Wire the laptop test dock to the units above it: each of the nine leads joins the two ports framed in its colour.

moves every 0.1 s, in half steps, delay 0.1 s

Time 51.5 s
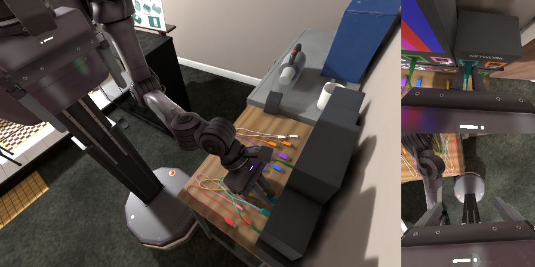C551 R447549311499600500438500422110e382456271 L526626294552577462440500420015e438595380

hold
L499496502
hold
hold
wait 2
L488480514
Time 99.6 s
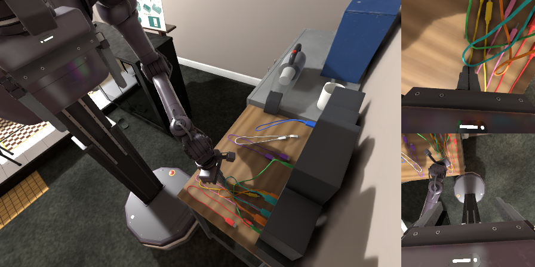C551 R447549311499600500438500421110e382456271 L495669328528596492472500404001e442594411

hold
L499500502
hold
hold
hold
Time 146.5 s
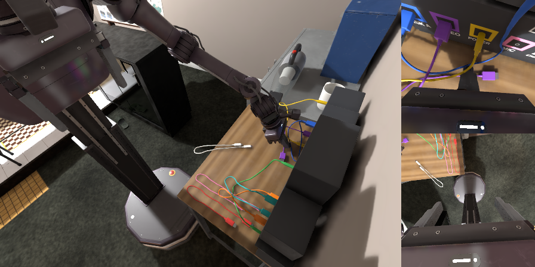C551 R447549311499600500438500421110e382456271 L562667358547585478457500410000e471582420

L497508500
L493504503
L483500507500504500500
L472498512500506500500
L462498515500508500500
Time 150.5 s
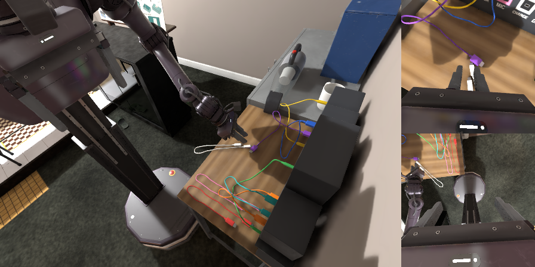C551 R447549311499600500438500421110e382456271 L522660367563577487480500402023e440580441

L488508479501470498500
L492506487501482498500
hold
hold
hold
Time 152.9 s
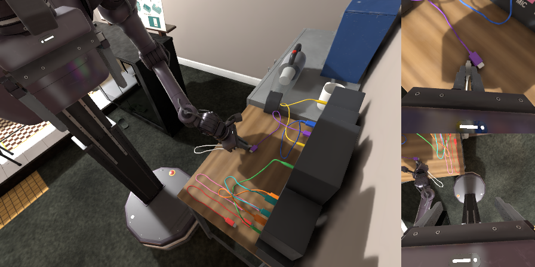C551 R447549311499600500438500421110e382456271 L523668364564577502503500400011e439589426

L495452494500518500500e506476541
L499444480500526500500
L508446464498532499500
L517458448498534499500
L528470436500534500500
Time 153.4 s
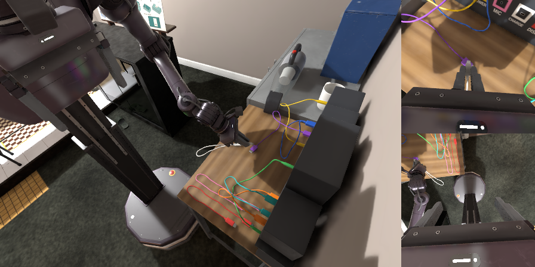C551 R447549311499600500438500421110e382456271 L524657360563577490484500401011e441584434

L540480433500534500500
L548486436500534500500
L552494439500532500500
L558498441500532500500
L558500448500526500500
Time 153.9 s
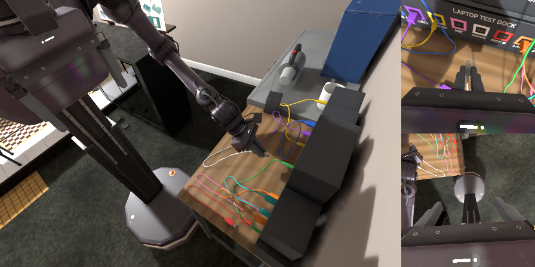C551 R447549311499600500438500422110e382456271 L536653342557577470453501412011e451587427

L550502457499518502500
L537502468500510500500
L526498477500506500500
L511498488500502500500
hold
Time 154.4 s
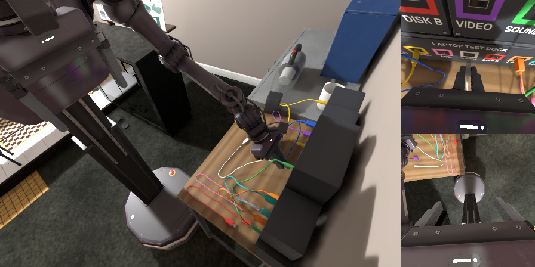C551 R447549311499600500438500421110e382456271 L549654331551577462440500420011e461588416

hold
hold
L501498498
L502498497
L503498495
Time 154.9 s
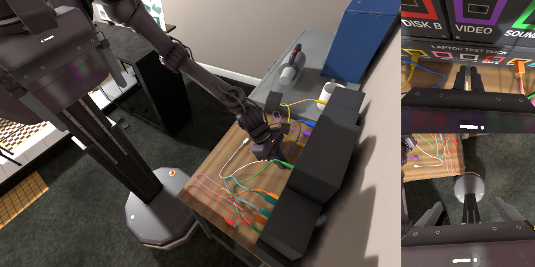C551 R447549311499600500438500421110e382456271 L550654331551577462440500420011e462588415

L505498493
L505498493
L505496493
L509496491
L514496488
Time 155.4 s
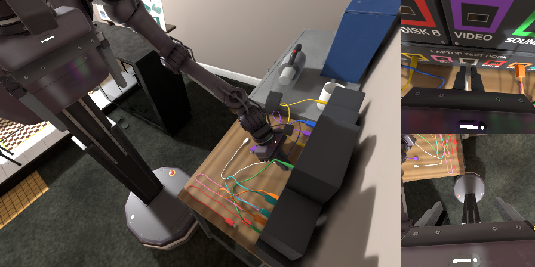C551 R447549311499600500438500421110e382456271 L551654329551577462440500420011e463588413

L518496485
L520494485
L518494485
hold
hold
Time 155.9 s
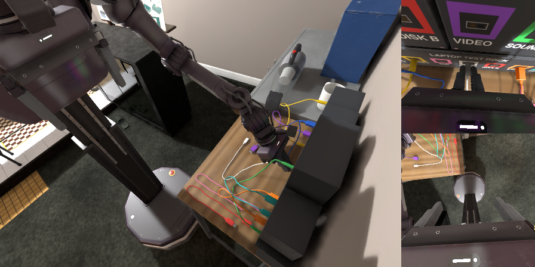C551 R446549312500600500438500421110e383456271 L552654328550578463440500420011e465588411

L507496493
L500496500
L496496502
L494496501
L494496501
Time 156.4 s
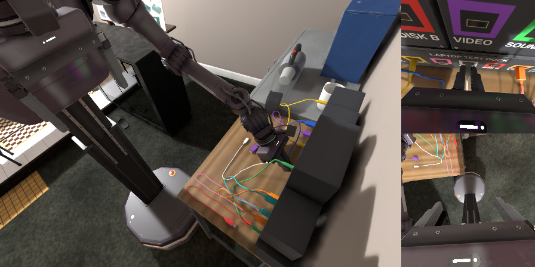C551 R448549311499600500438500422110e383456271 L552654328551577462440500420011e464589412

hold
hold
hold
L497496500500500500511
L498494499
hold
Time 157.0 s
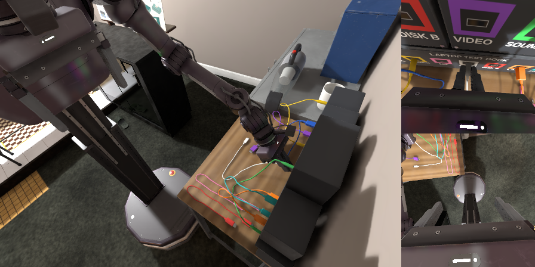C551 R447549311499600500438500422110e382456271 L552654328551577462440500420011e464589412

hold
hold
hold
hold
hold
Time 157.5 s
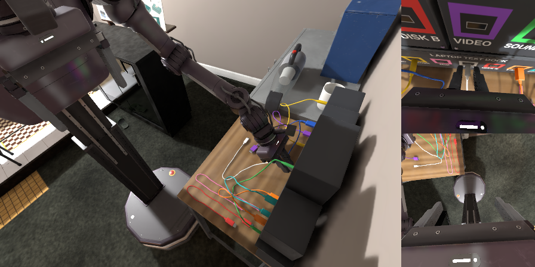C551 R447549311499600500438500421110e382456271 L552653328551577462440500420022e464589412

hold
L485482511500508500500e504492522
L472466522500516500500
L468468531502524501500
L468478536502530501478
L469486537502534501500
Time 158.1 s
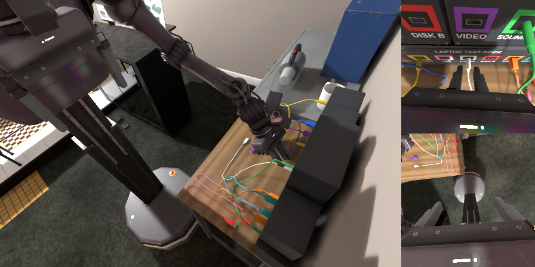C551 R447549311499600500438500421110e382456271 L548648333546577457432500427022e463586420

L470492535502536501500
L473496535503534502500
L474498533503534502500
L476500534502534501500
L476504534502534501500
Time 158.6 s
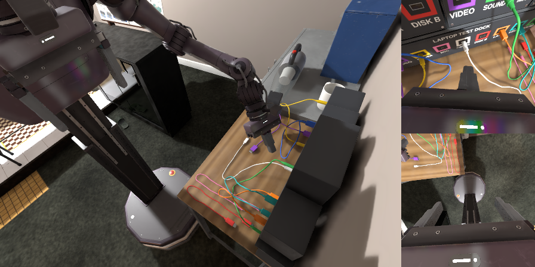C551 R447549311499600500438500422110e382456271 L541647343529579446411501453000e466579431

L479504534502534501500
L480506532502534501500
L481510531504534501500
L484512530504534501500
L485514531503532500500
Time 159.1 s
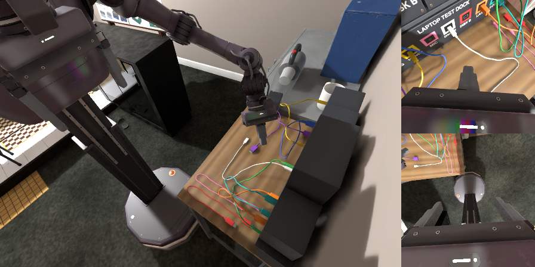C551 R447549311499600500438500421110e382456271 L535649352509581442401500485000e471572436

L487518530503532500500
L488522528503534500500
L490526528503534500540
L491534523503534500500
L490538518503532500500
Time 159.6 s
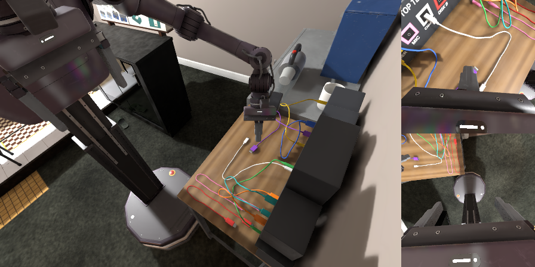C551 R447549311499600500438500421110e382456271 L532655360491582443401501517000e479569433

L487536505503526500500
L486530495503518500500
L491518496
L494504498500502500500
hold
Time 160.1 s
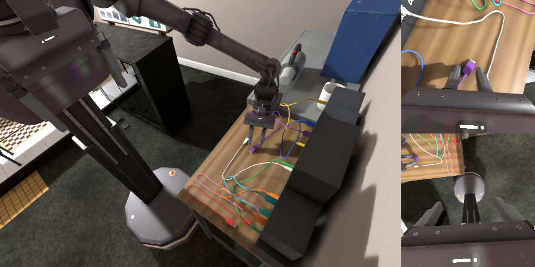C551 R447549311499600500438500422110e382456271 L530664362479583448407500537039e485570423

L497498500
hold
hold
hold
hold
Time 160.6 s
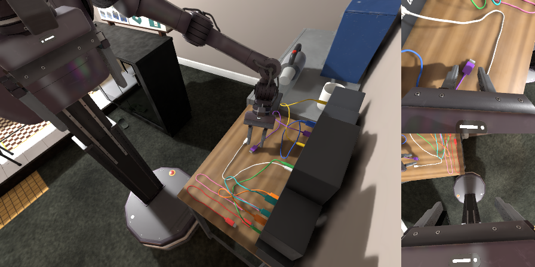C551 R447549311499600500438500421110e382456271 L530664362479583448407500537040e485570423

hold
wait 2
L494498501
hold
L497498500
hold
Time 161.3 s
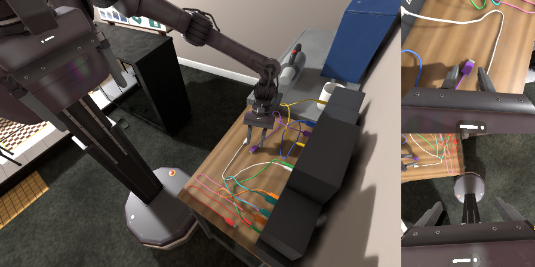C551 R447549311499600500438500421110e382456271 L530664362479583448407500537040e485570423

hold
L494506491
L490512486
L491516489
L495514494
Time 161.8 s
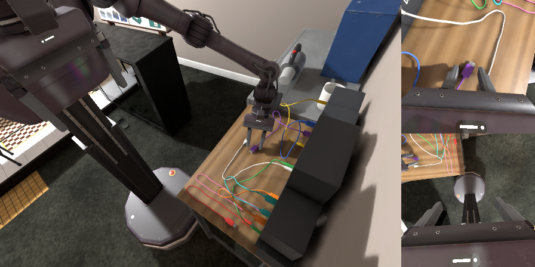C551 R447549311499600500438500421110e382456271 L529667360479583448407500537040e485571422

L497508498
hold
hold
L497498500501500498469
hold
hold
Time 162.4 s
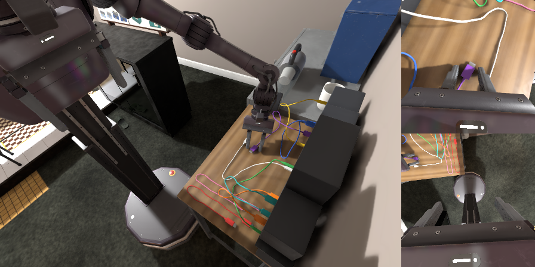C551 R447549311499600500438500421110e382456271 L529668359480583448407500537040e485572420

hold
hold
L498498499500500500500
hold
hold
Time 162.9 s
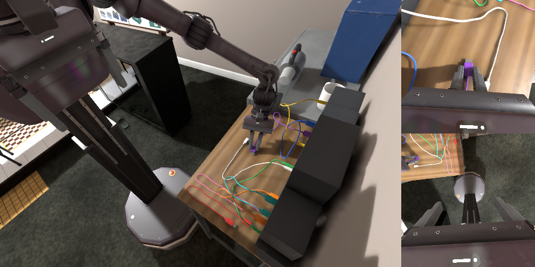C551 R447549311499600500438500421110e382456271 L529668360479583448407500537018e485571420

hold
hold
L497478500500488500500
L496454502500474500500
L495444504500468500500
L496442499498466499500
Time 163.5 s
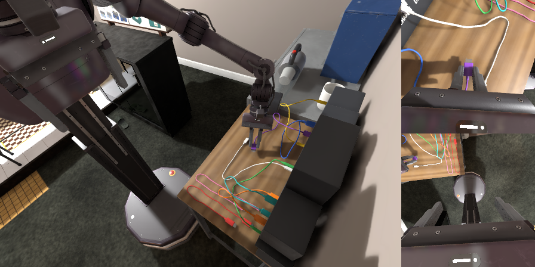C551 R447549311499600500438500422110e382456271 L529662360486583446403500525018e482571427

L499442494498466499500
L498446489500466500500
L500448486500464500500
L500450483500464500500e468504521
L499450480500466500500
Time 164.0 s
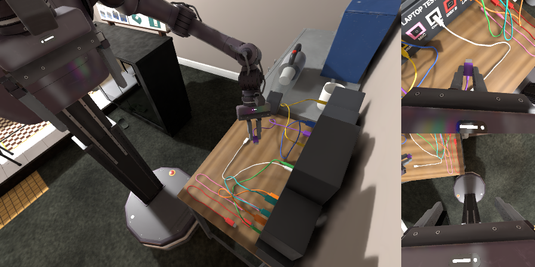C551 R447549311499600500438500422110e382456271 L530647357505583445400500491018e471568440

L500452478498466499500
L503454478498466499500
L503456475500466500500
L508458471500466500500
L513462470500466500500
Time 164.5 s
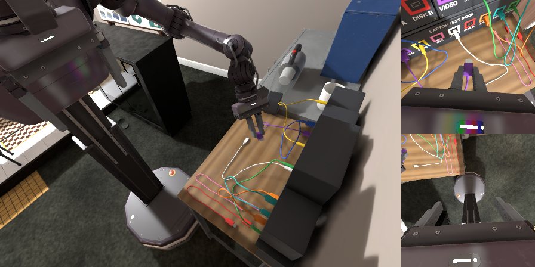C551 R447549311499600500438500421110e382456271 L531635351523583449409500459018e465570443

L520468465500464500500
L524472463500466500500
L530476457500466500500
L537482455500466500500
L542486454500470497500
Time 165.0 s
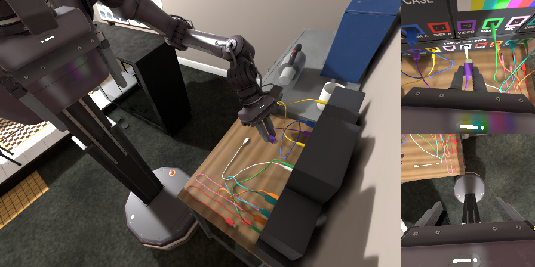C551 R447549311499600500438500421110e382456271 L538627341538583460428500431018e467577433

L542488454501474498500
L536492462500484500500
L527498475500494500500
L512500489
hold
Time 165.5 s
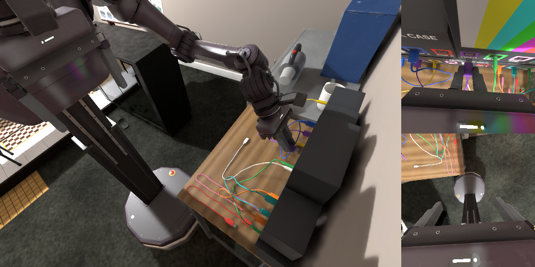C551 R447549311499600500438500422110e382456271 L549626331545583467440500420018e473582419

L497496500498500499500
L497496500
L497498500500500500500
L500498497502500501500
L502496494502500504500
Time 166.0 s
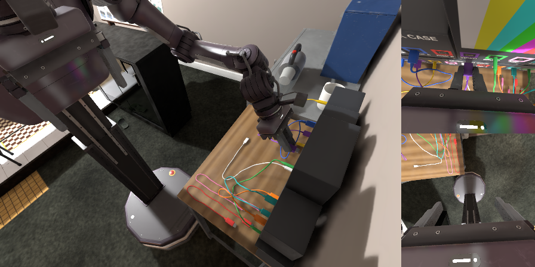C551 R447549311499600500438500421110e382456271 L549626331545583467440500420018e474582419

L503496495
L503498495502500501500
L505498493
L505498493
L510496490
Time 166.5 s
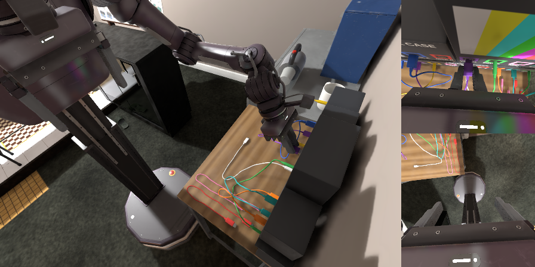C551 R447549311499600500438500421110e382456271 L551626329543584468440500420018e475582415

L515496486
L520496482
L525496478
L524496480
L518494485
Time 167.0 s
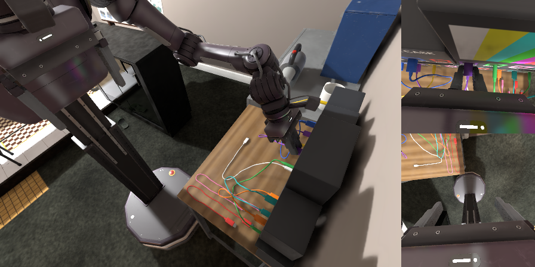C551 R446549312500600500438500421110e382456271 L552626328542585469440501420018e478582411

hold
hold
L507496493
L498496499
L494498501
L494496501
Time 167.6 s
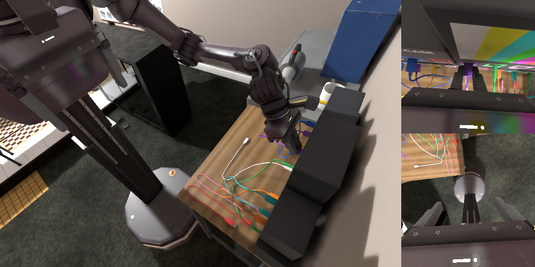C551 R448549311499600500438500422110e382456271 L552626328543585468440500420018e477582412

L494496501
hold
hold
hold
L496496499500500500511
hold
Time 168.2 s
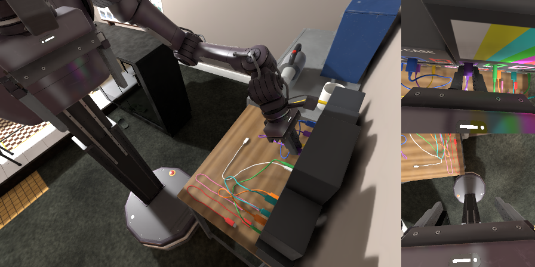C551 R447549311499600500438500422110e382456271 L552626328543584468440500420018e476582413

L497494500
hold
L497496500
hold
hold
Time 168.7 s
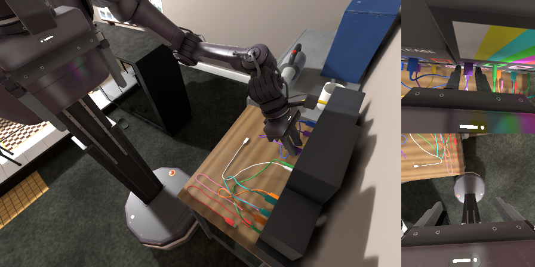C551 R447549311499600500438500421110e382456271 L552626328543584468440500420029e476582413

hold
hold
hold
L482480512500498500500
L466466525500494500500
L449472542501482498500
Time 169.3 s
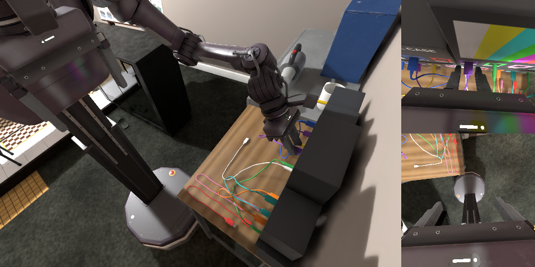C551 R447549311499600500438500421110e382456271 L551624329543584468441500419029e476582414

L435482555501472498471
L431494557498466499500
L438506554498464499500
L444518551500464500500
L450526548500464500500e482476553
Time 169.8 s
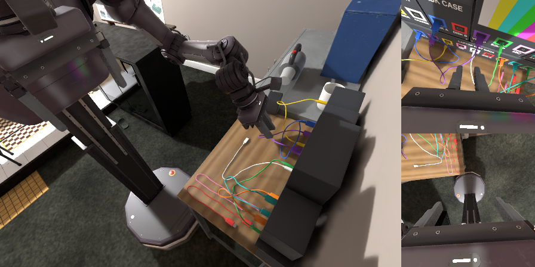C551 R447549311499600500438500421110e382456271 L535621343551584480463500407016e462585425

L456534545501464498500e504462557
L463540542501466498500e517456549
L467548540500466500500e529458535
L471556538500464500500
L475560539501464498500
